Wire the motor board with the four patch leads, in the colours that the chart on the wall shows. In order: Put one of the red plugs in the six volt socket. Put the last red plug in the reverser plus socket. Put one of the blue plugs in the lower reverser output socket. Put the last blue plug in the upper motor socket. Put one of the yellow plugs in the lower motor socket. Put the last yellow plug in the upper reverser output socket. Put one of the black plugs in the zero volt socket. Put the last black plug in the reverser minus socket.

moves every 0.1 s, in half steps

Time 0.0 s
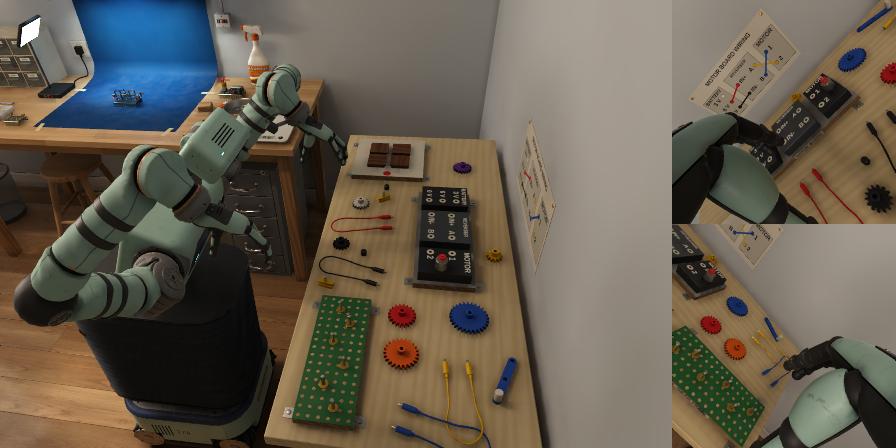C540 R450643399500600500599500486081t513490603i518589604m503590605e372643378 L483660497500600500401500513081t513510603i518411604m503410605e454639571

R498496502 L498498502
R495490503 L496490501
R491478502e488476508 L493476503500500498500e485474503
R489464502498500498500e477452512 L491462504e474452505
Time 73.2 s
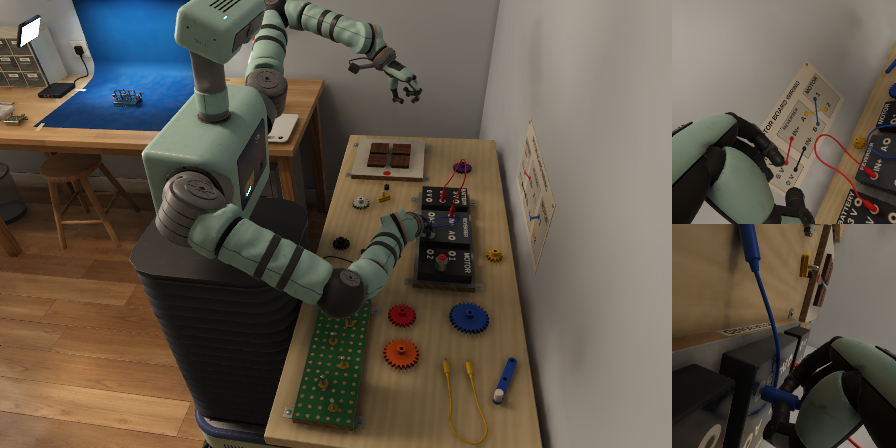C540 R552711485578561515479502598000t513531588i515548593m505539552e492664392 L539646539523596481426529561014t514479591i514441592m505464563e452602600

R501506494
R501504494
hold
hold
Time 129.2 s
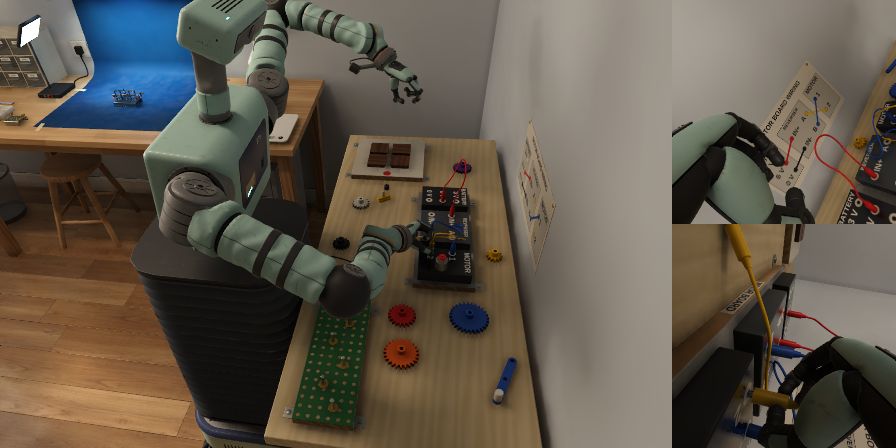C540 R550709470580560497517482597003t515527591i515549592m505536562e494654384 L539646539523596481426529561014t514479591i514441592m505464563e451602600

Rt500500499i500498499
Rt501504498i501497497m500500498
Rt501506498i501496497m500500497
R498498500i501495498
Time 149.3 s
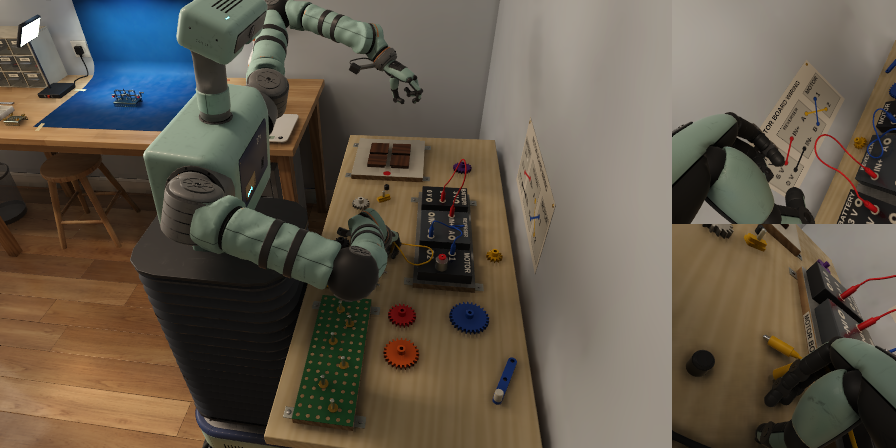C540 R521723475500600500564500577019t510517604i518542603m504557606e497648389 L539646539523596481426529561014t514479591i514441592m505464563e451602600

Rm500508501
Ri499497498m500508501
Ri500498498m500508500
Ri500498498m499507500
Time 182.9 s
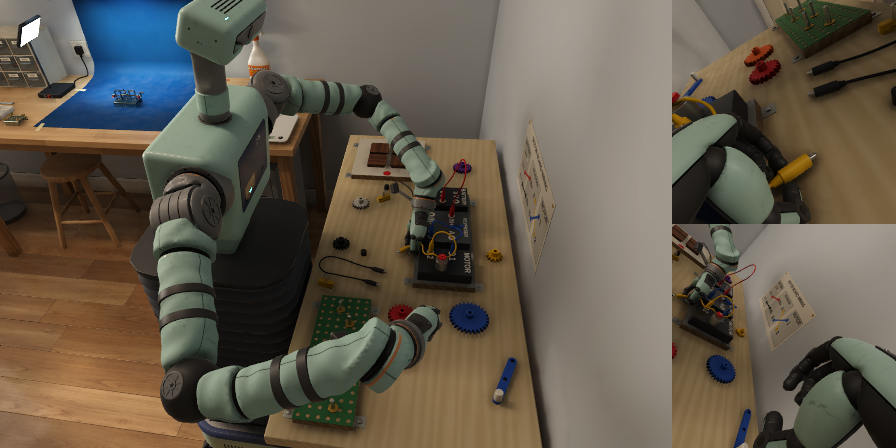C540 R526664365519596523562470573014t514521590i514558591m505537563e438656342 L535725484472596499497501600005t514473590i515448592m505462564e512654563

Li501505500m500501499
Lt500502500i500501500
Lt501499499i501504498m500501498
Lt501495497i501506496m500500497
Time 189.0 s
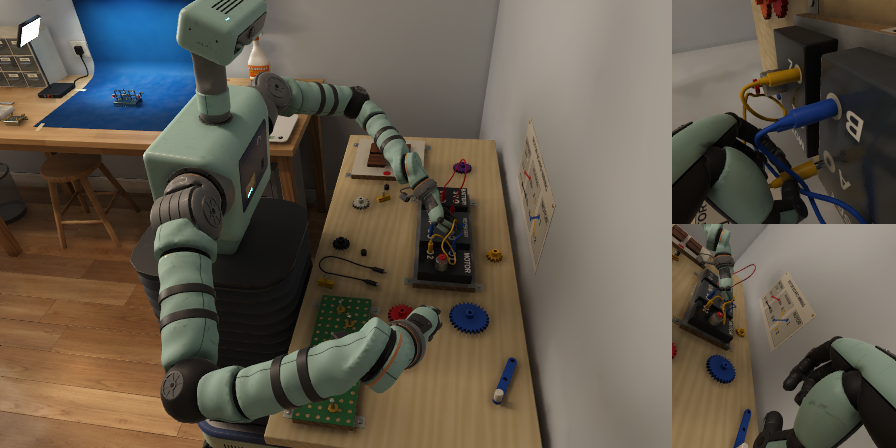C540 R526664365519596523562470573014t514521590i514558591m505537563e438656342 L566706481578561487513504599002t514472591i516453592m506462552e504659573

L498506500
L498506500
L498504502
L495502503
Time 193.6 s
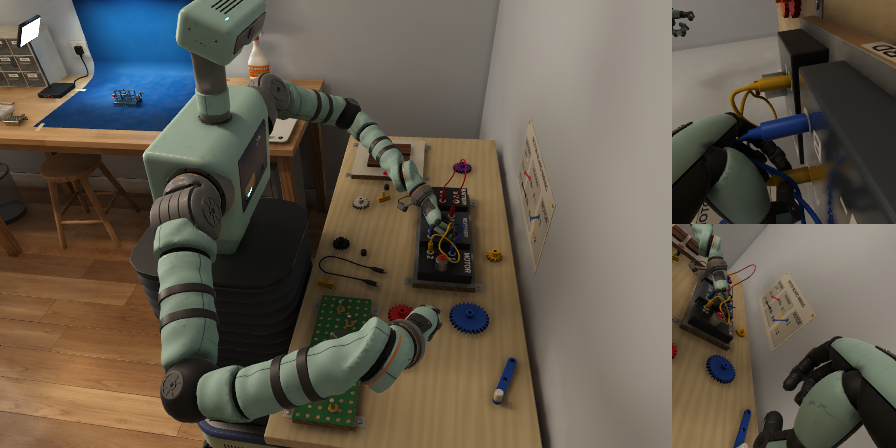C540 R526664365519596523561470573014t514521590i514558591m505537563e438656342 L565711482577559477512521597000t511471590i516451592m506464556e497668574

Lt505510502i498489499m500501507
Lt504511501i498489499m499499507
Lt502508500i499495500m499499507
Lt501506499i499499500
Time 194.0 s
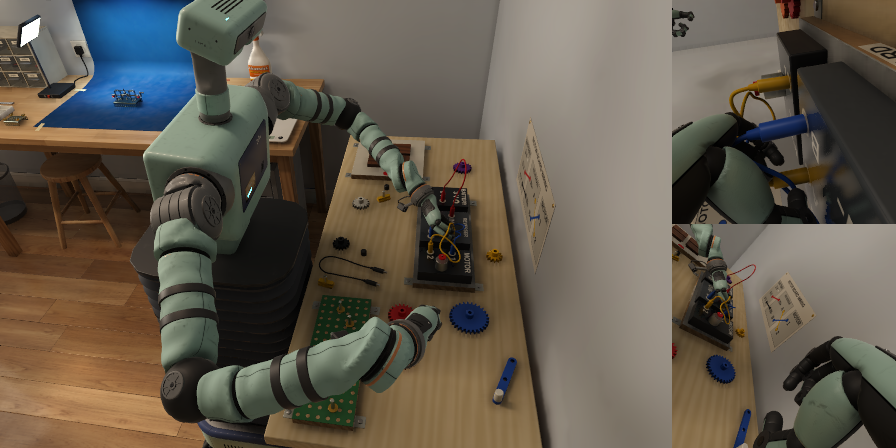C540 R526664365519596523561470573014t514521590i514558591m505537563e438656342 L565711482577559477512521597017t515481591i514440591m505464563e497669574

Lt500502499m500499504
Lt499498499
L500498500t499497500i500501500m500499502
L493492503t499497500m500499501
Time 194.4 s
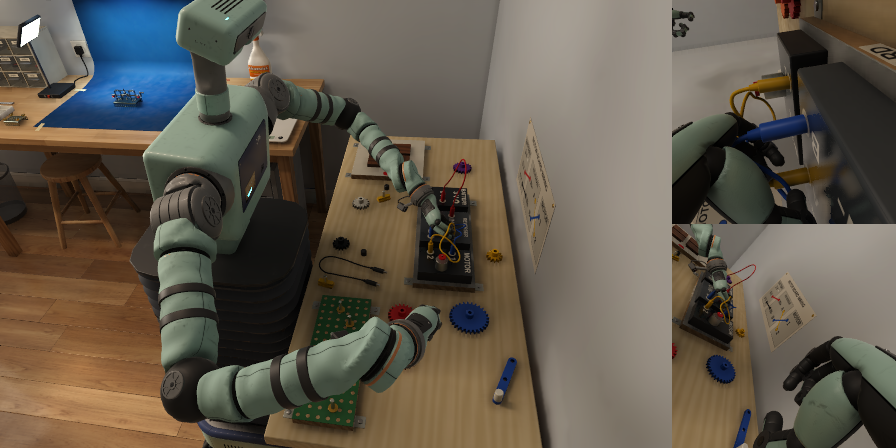C540 R526664365519596523562470573014t514521590i514558591m505537563e439656342 L565711482577559477512521597016t515481590i514441591m505463565e497669574

L487482505
L476468507
L467456510
L463444513m500500499
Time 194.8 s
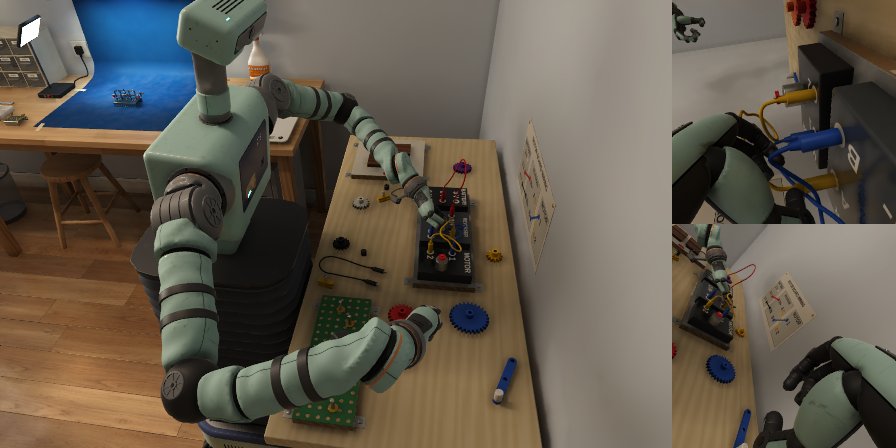C540 R526664365519596523562470573014t514521590i514558591m505537563e438656342 L559703484577559477512521597015t514480590i514441591m505463565e495666578

L463438513
L463436513m500500498
L463432511m500501498
L461426512
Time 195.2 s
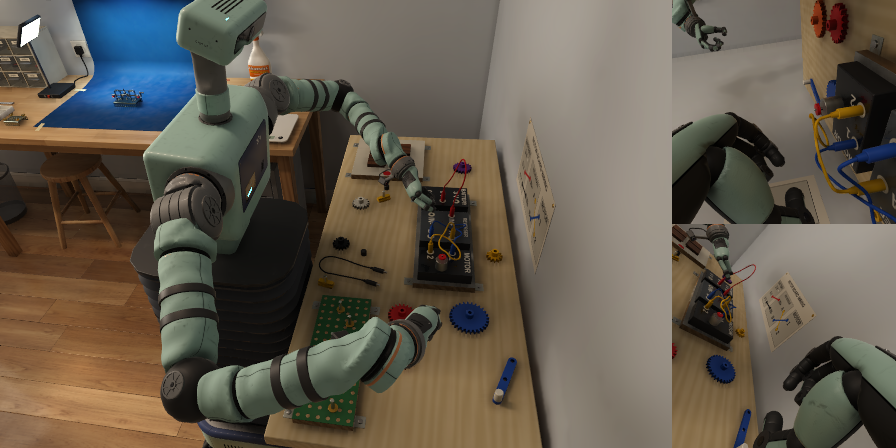C540 R526664365519596523562470573014t514521590i514558591m505537563e438656342 L551689486577559477512521597015t514479590i514442591m505463563e493659584

L461422512
L467434510
L476452507
L487476503
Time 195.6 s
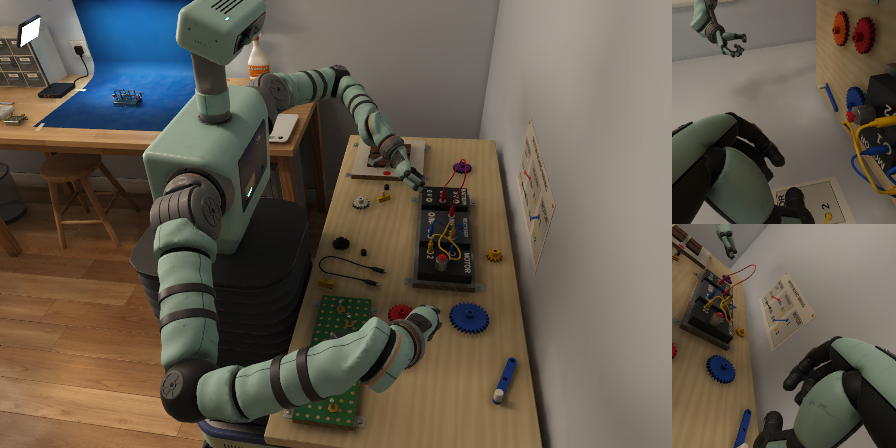C540 R526664365519596523561470573014t514521590i514558591m505537563e438656342 L545677488577559477512521597014t514479590i514442591m505464562e491650589

L496492501
hold
hold
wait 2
L498496500
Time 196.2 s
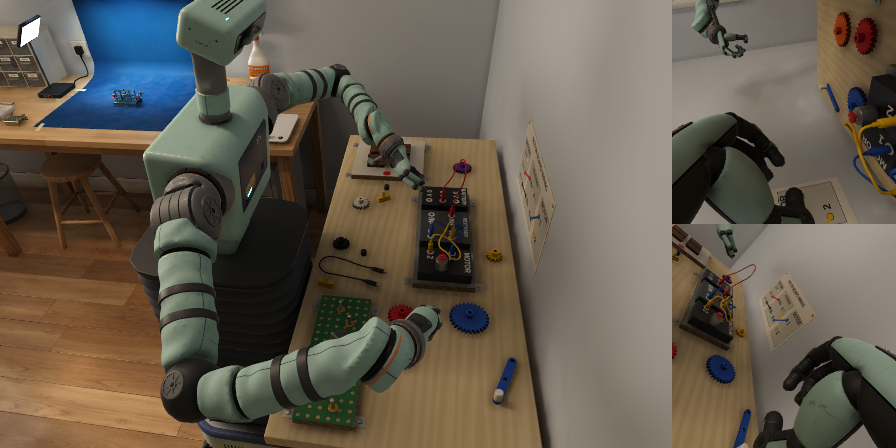C540 R526664365519596523562470573014t514521590i514558591m505537563e438656342 L545676488577559477512521597014t514479590i514442591m505464562e491649589

L496490491497504495500
L493478472492512488500e512498490
L487462452487520483500e522496482
L477448434484530476500e530502475
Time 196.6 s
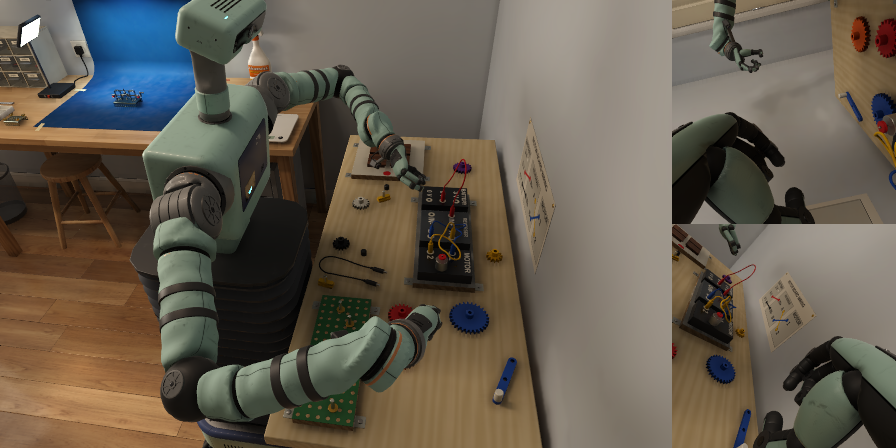C540 R526664365519596523562470573014t514521590i514558591m505537563e438656342 L543670479579550464526526593014t514479590i514442591m505464562e494649587

L461438419480540467500e537504467
L442432406477550463500e543502458
L415430399478562457500e549498449
L385434401481572451500
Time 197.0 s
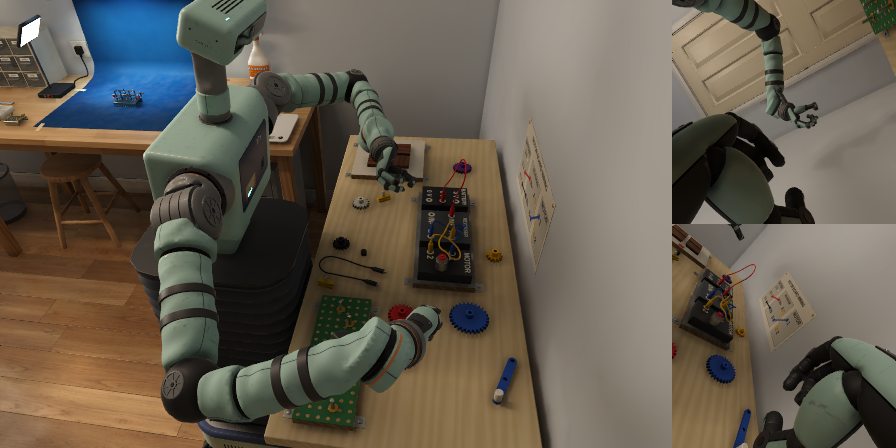C540 R526664365519596523562470573014t514521590i514558591m505537563e438656342 L528655457567518428568525569014t514479590i514442591m505464562e503649578

L359450412488582447500
L339474428496592442500e556474424
L328506453505598438500e554470413
L334544482518600434500e551458408
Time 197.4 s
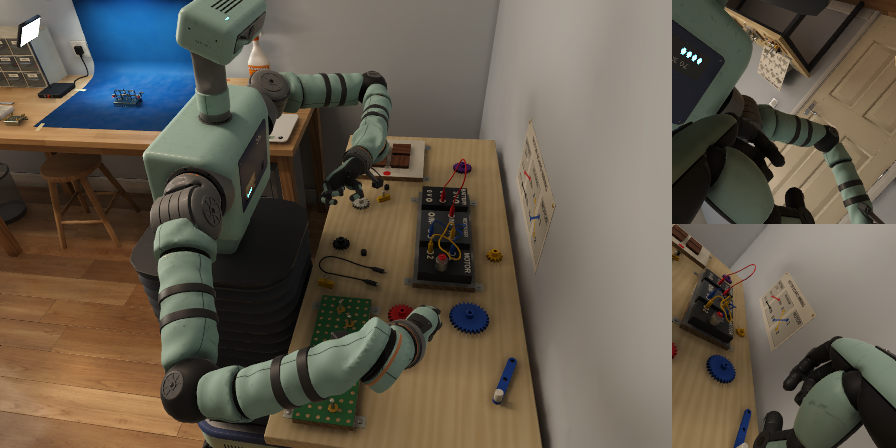C540 R526664365519596523562470573014t514521590i514558591m505537563e438656342 L490652442508500400599486508014t514479590i514442591m505464562e515645562

L355578511531600429500e547448401
L392602537541594421500e537440397
L439614557548586414500e527434397
L490612567555576411500e517428397
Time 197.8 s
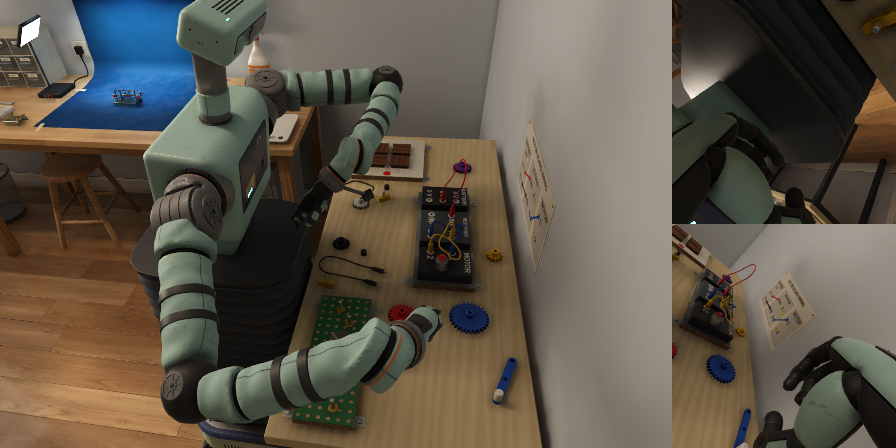C540 R526664365519596523562470573014t514521590i514558591m505537563e438656342 L470677452456543421556445438014t514479590i514442591m505464562e523633541

L537598567558564408500e507424397
L573574562554552405500e495424397
L594544550548542404500e488426408
L603514537542534406500e481432414
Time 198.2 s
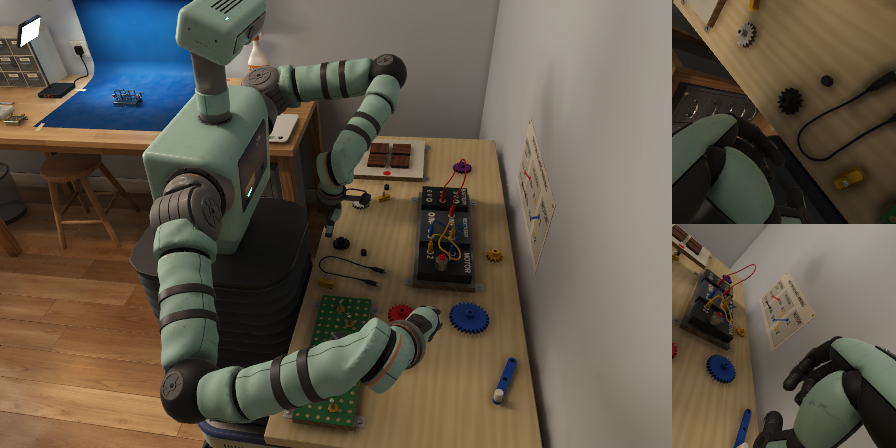C540 R526664365519596523562470573014t514521590i514558591m505537563e438656342 L488693465482590461490459409014t514479590i514442591m505464562e523617521

L599490524534528413500e474438419
L589474514526522422500e470448427
L575466505518518430500e472456437
L557464501512514443500e472466449
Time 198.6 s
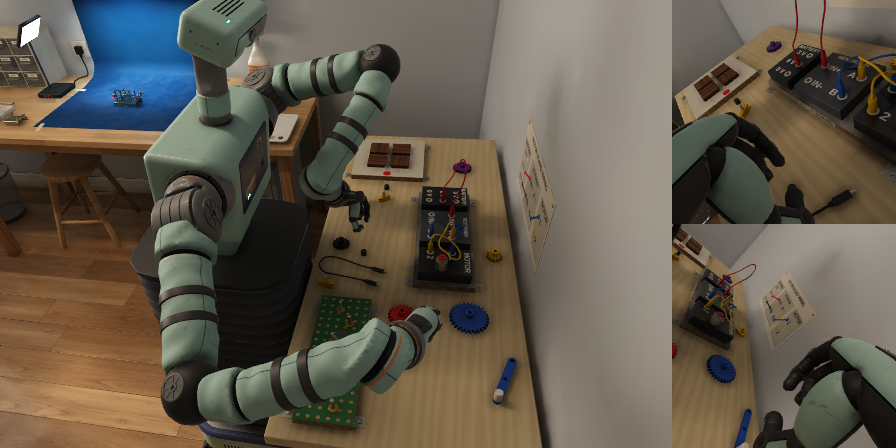C540 R526664365519596523561470573014t514521590i514558591m505537563e439656342 L508688467529593477461489409014t514479590i514442591m505464562e517606507

L541464500509510457500e475468462
L524476501506506471500e485484474
L512486500501504484500
L504494501
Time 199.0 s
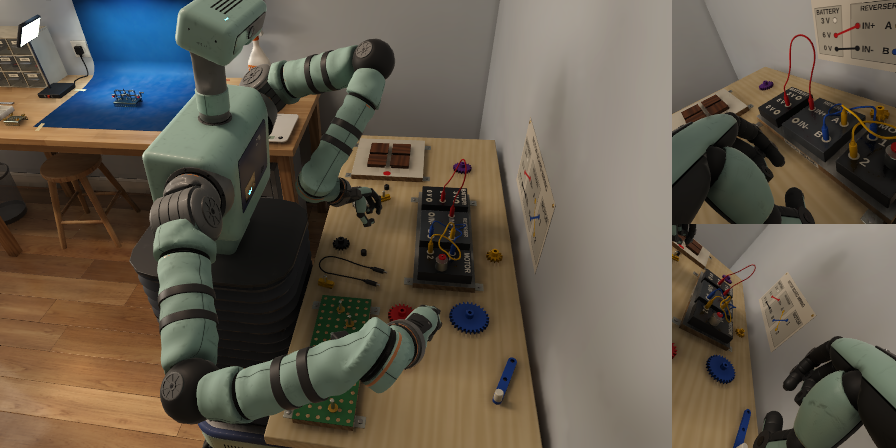C540 R526664365519595523561470573014t514521590i514558591m505537563e438656342 L513683467544587478456500410014t514479590i514442591m505464562e514601501

hold
hold
L495512503
L493532505
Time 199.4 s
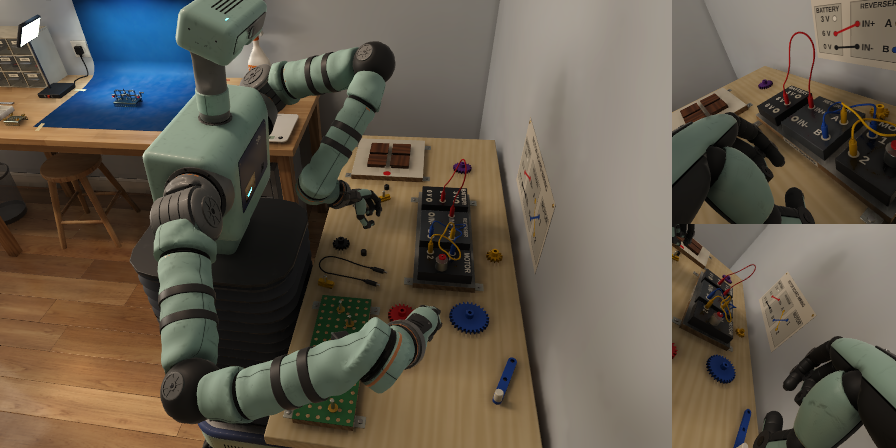C540 R526664365519596523562470573014t514521590i514558591m505537563e438656342 L513686467545587478456500410014t514479590i514442591m505464562e514602501

L491550506
L488564508
L486570509
L486570509500500500500
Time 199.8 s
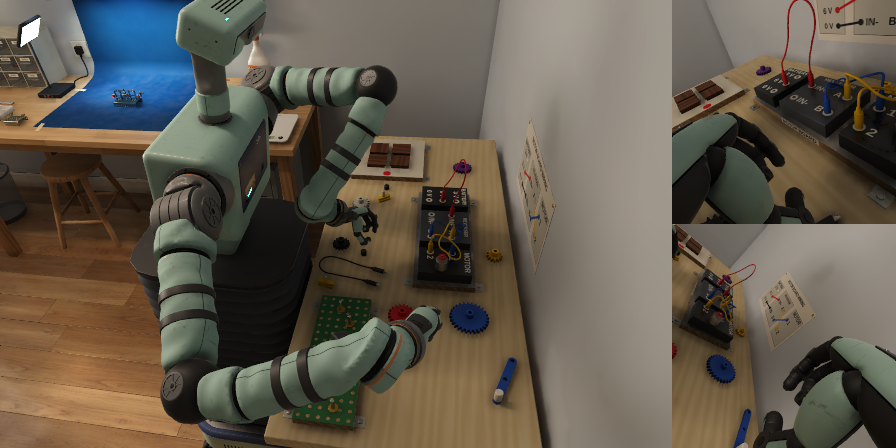C540 R526664365519596523562470573014t514521590i514558591m505537563e438656342 L511701468545587478456500410014t514479590i514442591m505464562e515613496

L486570507
L486566507500500500500
L490552508e498556491
L493538507
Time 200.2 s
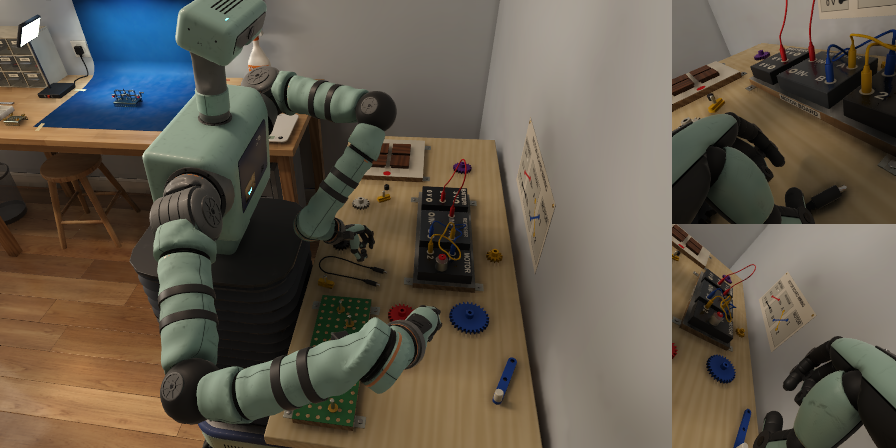C540 R526664365519596523562470573014t514521590i514558591m505537563e438656342 L509714469545587478456501410014t514479590i514442591m505464562e514626492

L495520505
hold
hold
hold
L507510497
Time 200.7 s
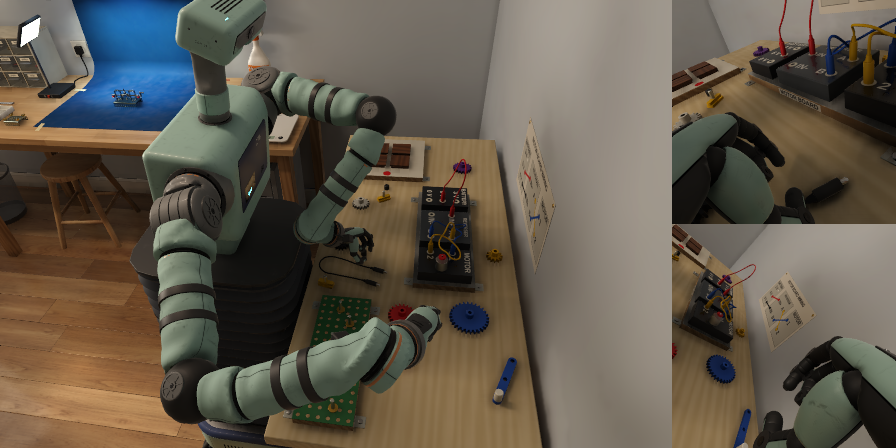C540 R526664365519596523562470573014t514521590i514558591m505537563e438656342 L508716469545587478456500410014t514479590i514442591m505464562e514629492

L516522493
L520526492500498500500
L518526491
L511526494
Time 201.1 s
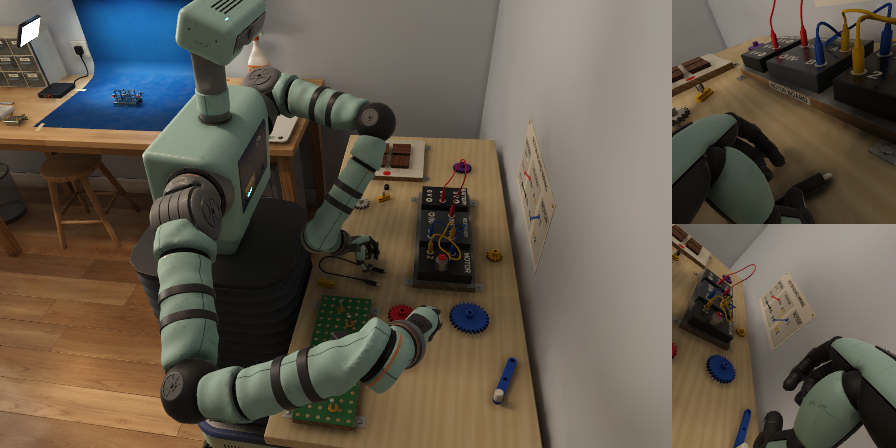C540 R526664365519596523562470573014t514521590i514558591m505537563e438656342 L513722467545587479457500410014t514479590i514442591m505464562e514633492

L505526497
L500518500
L500508502498500500500
hold
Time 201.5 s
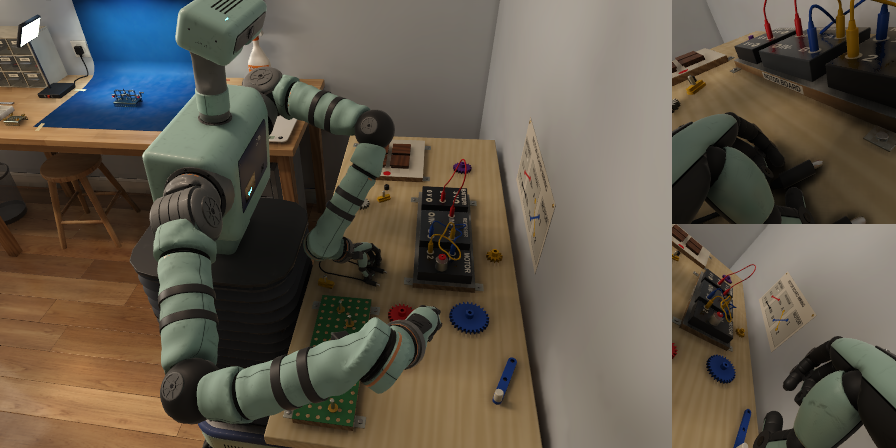C540 R526664365519596523562470573014t514521590i514558591m505537563e438656342 L513727467545587479457500410014t514479590i514442591m505464562e513637491

hold
hold
hold
L498498502t500495500i500505500
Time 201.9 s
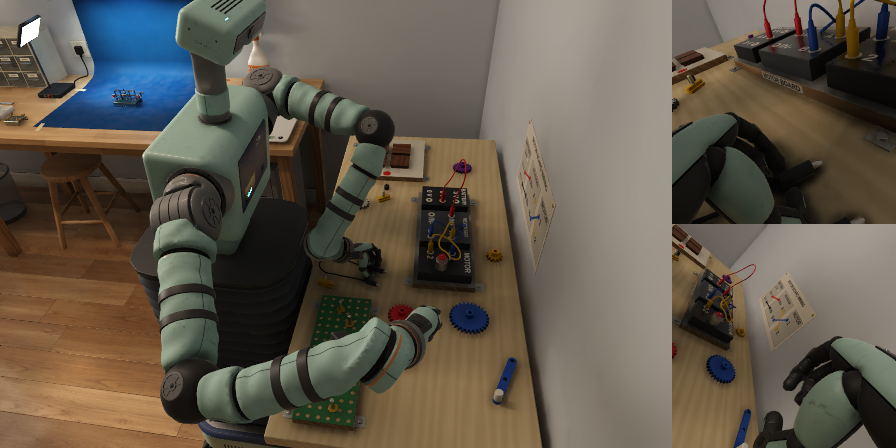C540 R526664365519596523562470573014t514521590i514558591m505537563e438656342 L514727467545587478457500410014t514479590i514442591m505464562e513637491

L498500502
hold
Li501505500
Li501505500
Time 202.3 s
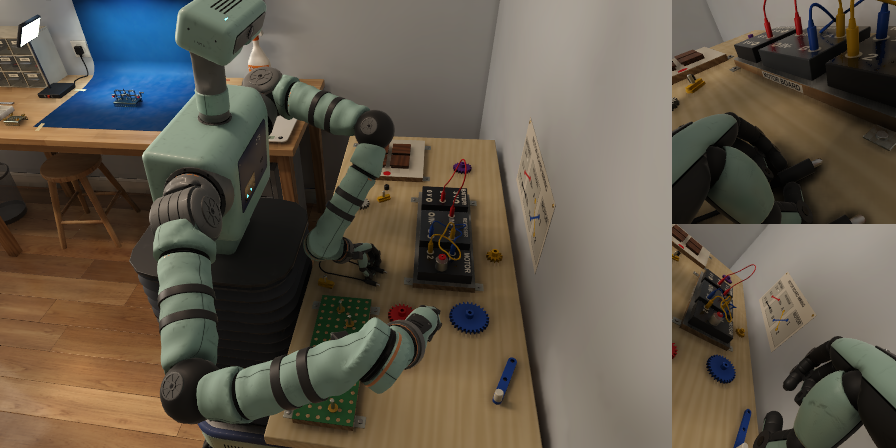C540 R526664365519596523561470573014t514521590i514558591m505537563e438656342 L513727467545587478457500410007t515475590i515448591m505464562e513637491

Lt500498500
Lt500498500i500505500
Lt500497500i500505500
Lt500497500i500503500
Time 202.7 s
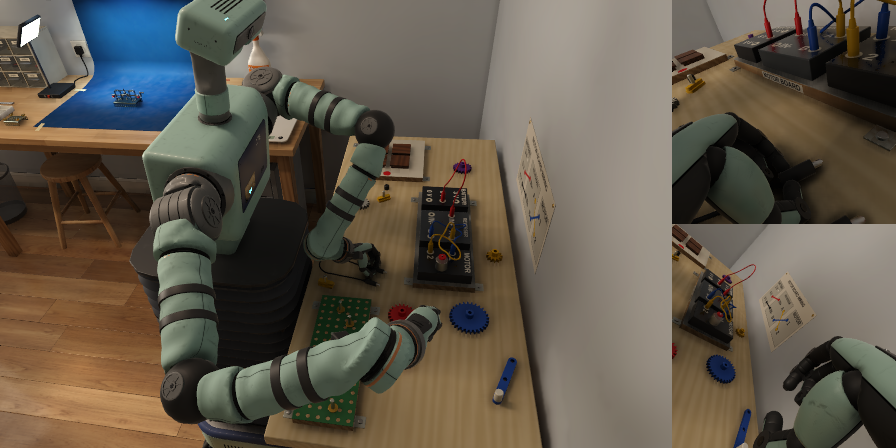C540 R526664365519596523561470573014t514521590i514558591m505537563e438656342 L513727467545587478457500410003t515473591i515452592m505464562e513637491

Lt500500499i500501499
L500500502t500497498i501503498m500500498
Lt500495497i501505496m500500497
Li501505498
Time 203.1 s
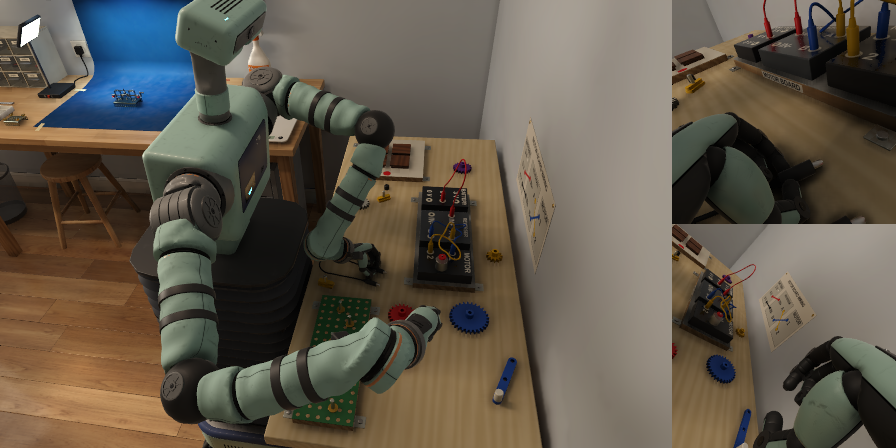C540 R526664365519596523562470573014t514521590i514558591m505537563e438656342 L514727467545587478457500410002t515473589i516453591m505464560e513637491

Lt500495499m500500497
L498496502t500497500i500503500m500500497
L498486502t500496499i500504499
L498472502i501504498m500500497
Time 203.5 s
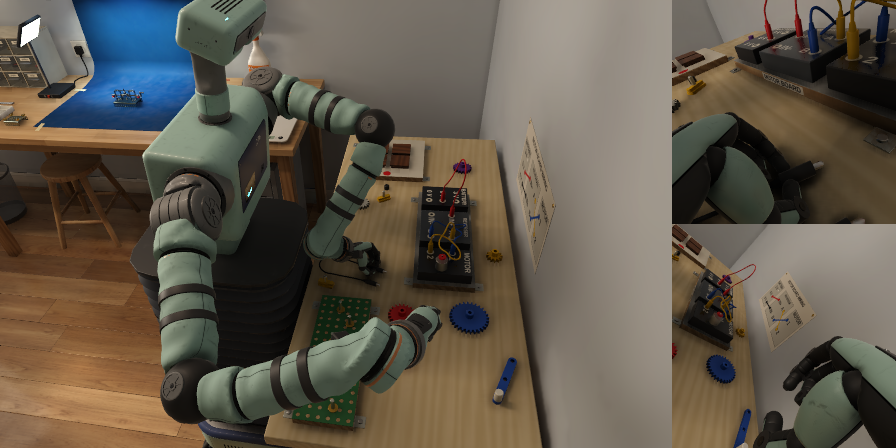C540 R526664365519596523562470573014t514521590i514558591m505537563e438656342 L513725467545587478457500410002t515473590i515453592m505464557e513636491

L498452500495492503500t500495498i501506497
L499434496490486508500m500500498
L497426495488482510500t501494498m500500498
L497422495486480509500t501493497i501507497m500499498e520456543
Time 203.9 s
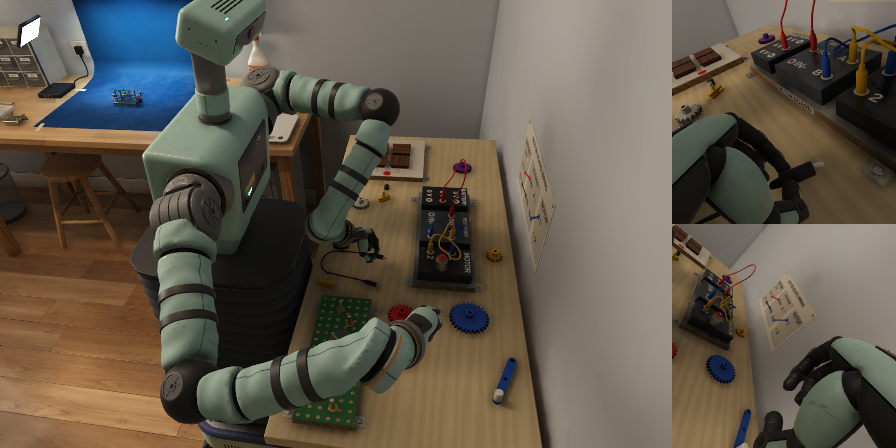C540 R526664365519595523561470573014t514521590i514558591m505537563e438656342 L513711465542588476467491406002t514473590i515453592m505463554e516626496

L497418493483476513500t501492497i501508496
L497418493483474515500t502491496i502509495m500499499
L496416491481472514500t502490495
L496416491481472514500t501489495i502510494
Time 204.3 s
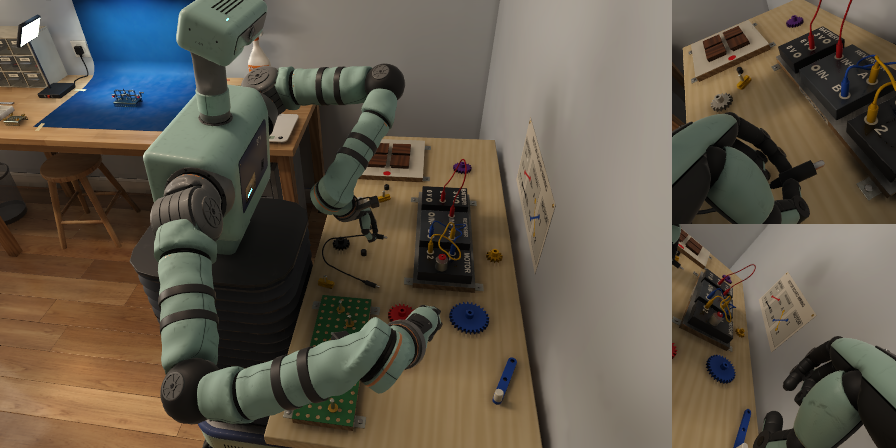C540 R526664365519595523561470573014t514521590i514558591m505537563e438656342 L512693463538588472488474404002t515472590i517453592m505462553e520617507

L496416491481472514500t501489495
L496414491480472516500
L496414491480472516500
L495416493481470514500
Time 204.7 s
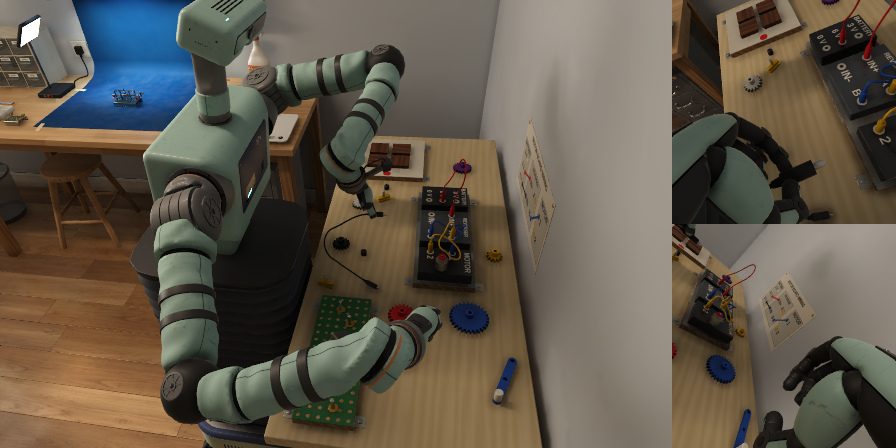C540 R526664365519595523561470573014t514521590i514558591m505537563e438656342 L511674461534588466513460409002t514472590i517454592m505462553e521610517

L496416491481470514500e502492531
L496416491480472516500e502494531
L496416491480472516500
L495418493481472514500
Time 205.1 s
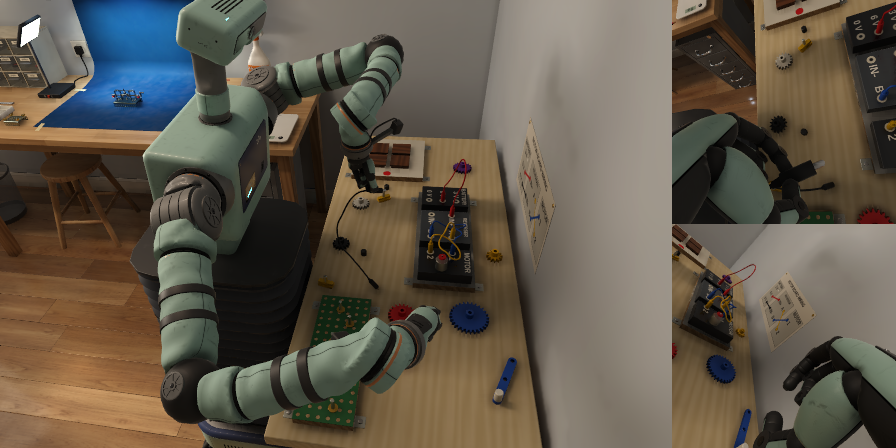C540 R526664365519596523562470573014t514521590i514558591m505537563e438656342 L511658458532587461534451420002t514472590i517454592m505462553e521607524

L495422497479472514500
L495428505478472516500
L497436516480472516500
L496446528481472514500
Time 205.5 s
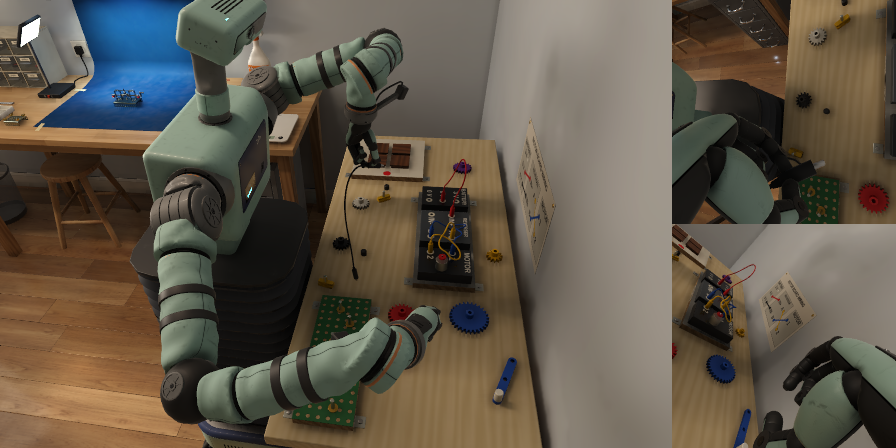C540 R526664365519595523561470573014t514521590i514558591m505537563e438656342 L510641459531583454558445440002t514472590i517454592m505462553e521606531

L496458542481472514500
L495468552480470516500t503489495
L495480564480472516500
L497490575480472516500
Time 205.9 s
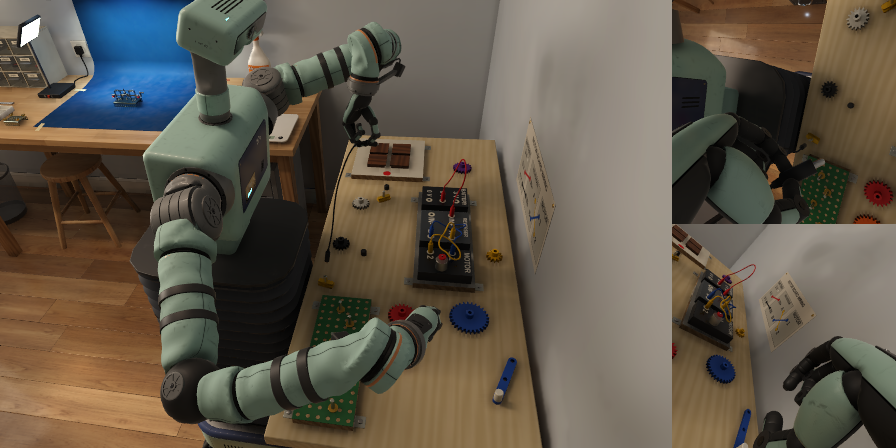C540 R526664365519595523561470573014t514521590i514558591m505537563e438656342 L509635472532579448576446464002t515472590i517453592m505462553e520612547

L498494581480472516500
L497498585480472516500e465552599
L495500587481472514500e453550599
L495500587483472515500
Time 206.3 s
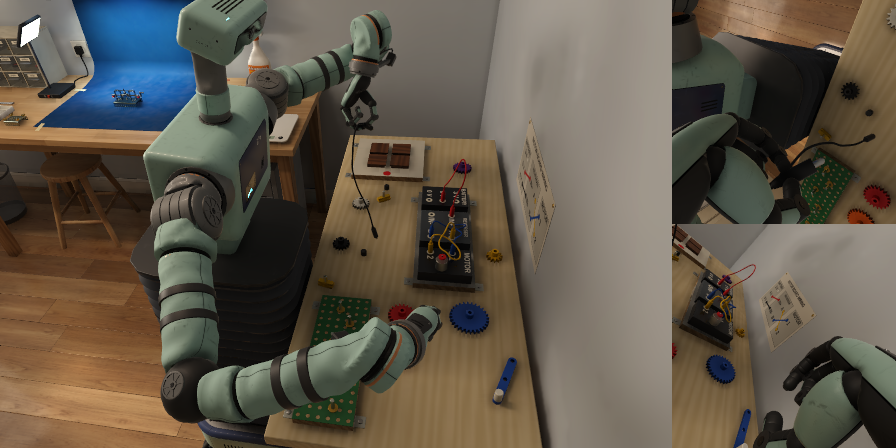C540 R526664365519595523561470573014t514521590i514558591m505537563e438656342 L509634490535575443587451490002t516472590i517453592m505462553e512623569

L497500587482472517500
L497502585480474516500
L496506581480472516500
L497512575482472517500e399526575
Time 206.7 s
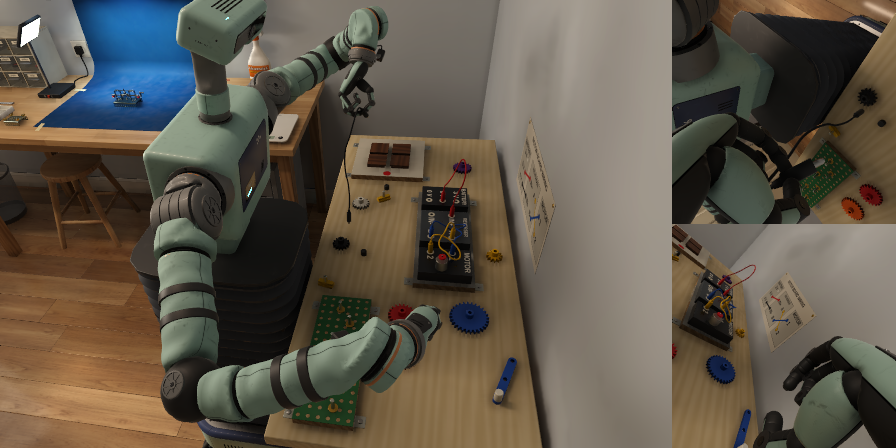C540 R526664365519595523561470573014t514521590i514558591m505537563e438656342 L508635508539570440592463516002t516472590i517453592m505462553e492629591

L497522565482472517500e409538555
L497532553480472516500e421560539
L498544540481472514500e432578525
L498554532481472514500
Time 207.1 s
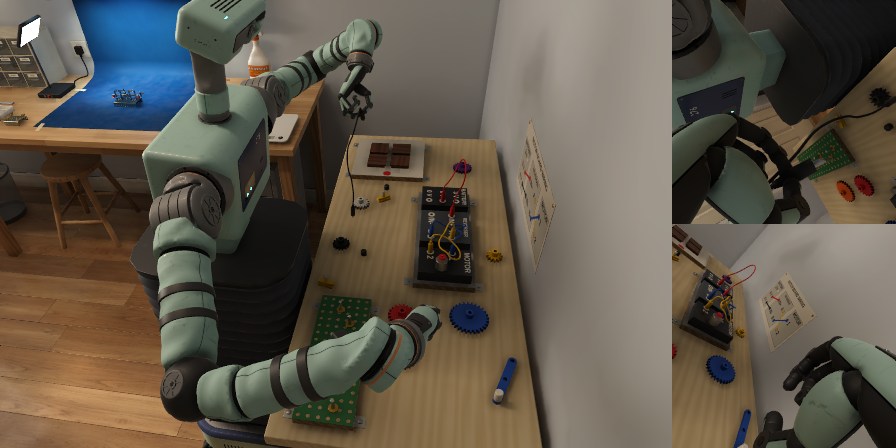C540 R526664365519595523561470573014t514521590i514558591m505537563e438656342 L508644518544566439589478540002t516472590i517453592m505462553e474642600

L500564522481472514500
L503570513483474515500
L511574506485476513500
L522574502487480512500
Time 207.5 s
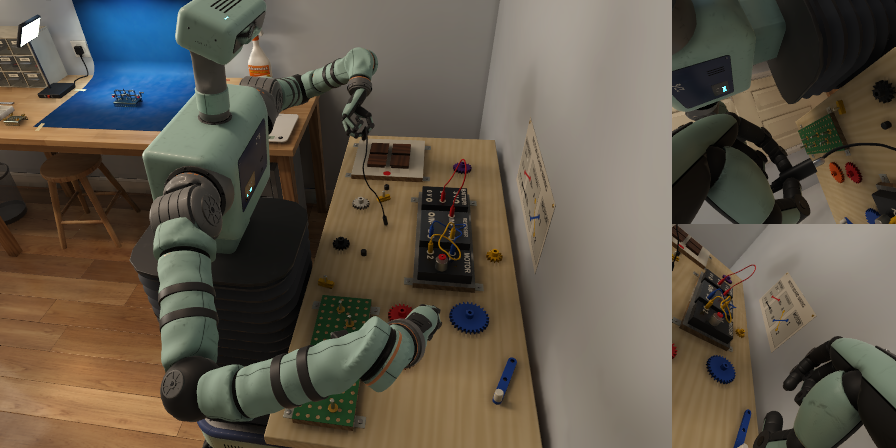C540 R526664365519596523561470573014t514521590i514558591m505537563e439656342 L510660521549563439581495559002t516472590i517453592m505462553e460660600

L533570501490482510500
L545568501491486506500
L557564501493490505500
L567560501497492504500
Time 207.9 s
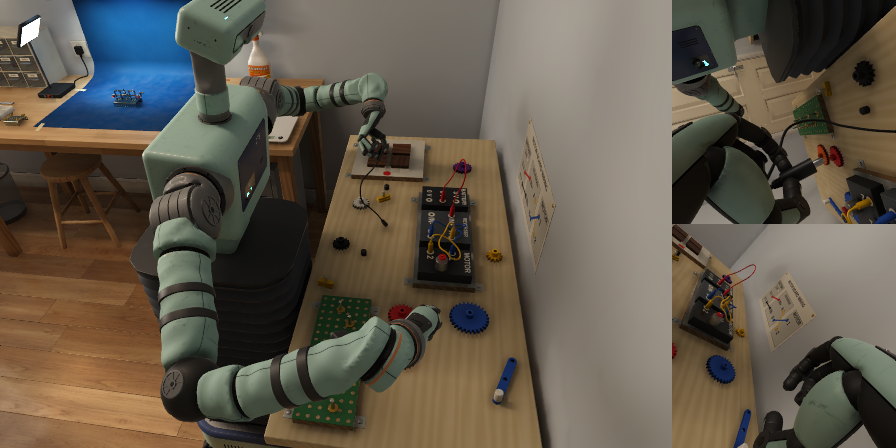C540 R526664365519596523562470573014t514521590i514558591m505537563e439656342 L522675521551561439575503566002t516472590i517453592m505462553e459668597

L579556502e550520475
L586552501
L586550501
L582550500
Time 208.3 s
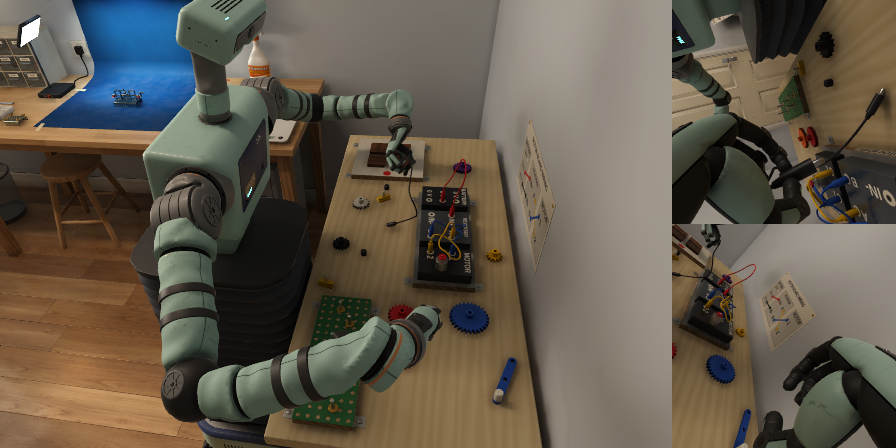C540 R526664365519596523562471573014t514521590i514558591m505537563e439656342 L541688521551561440574504567002t516472590i517453592m505462553e471671591

L571550500
L563550503
L553550503
L543548501
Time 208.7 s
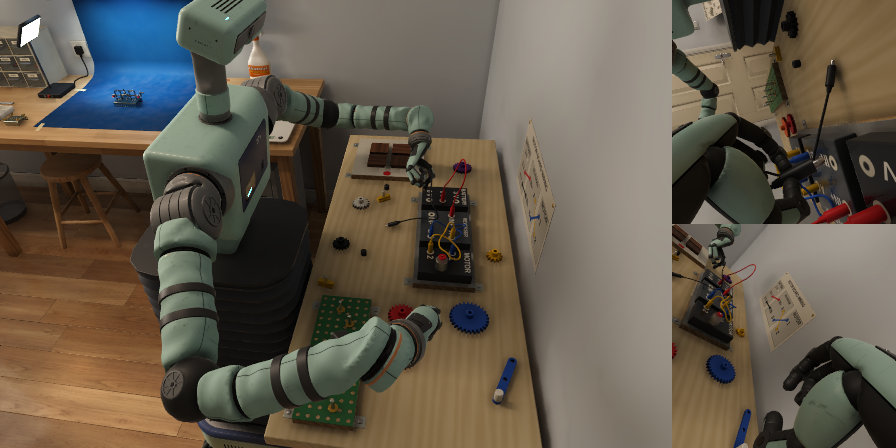C540 R526664365519596523562470573014t514521590i514558591m505537563e438656342 L554700521551561440574504567002t516472590i517453592m505462553e481674584

L524536501
L506524501
L498510502t502491496i500509495
Lt502494498i500506497
